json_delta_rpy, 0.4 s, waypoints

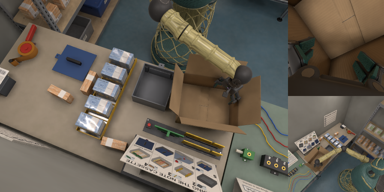R 718 396 105, 1 0 -100, -56 -83 -1, 112. Base. Camera 1254 151 1207, -31 -14 -94, -37 93 -2

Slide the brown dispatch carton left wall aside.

{"arm": {"position": {"x": -3.3, "y": 1.8, "z": 0.5}, "rotation": {"roll": 0.0, "pitch": 0.0, "yaw": -0.1}}}
